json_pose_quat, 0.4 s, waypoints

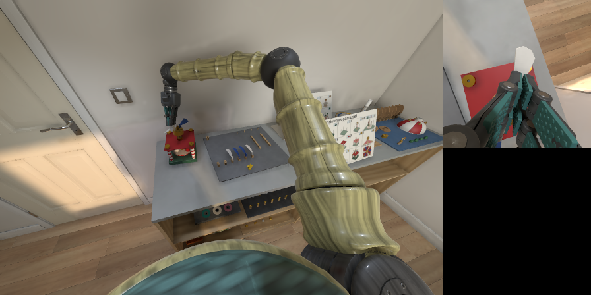R 836 -13 1066, -27 23 -93, 65 76 0, 2. Base. Head -21 42. Camera 128 -28 1488, 69 -26 -67, -35 -94 0
{"arm": {"position": [0.836, -0.013, 1.066], "rotation": [0.170, -0.338, -0.924, -0.063], "gripper": 0.002}, "base": [0.000, 0.000, 0.000], "head": [-0.359, 0.741]}

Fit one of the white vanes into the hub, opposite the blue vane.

{"arm": {"position": [0.836, -0.019, 1.058], "rotation": [0.186, -0.336, -0.920, -0.077], "gripper": 0.000}}
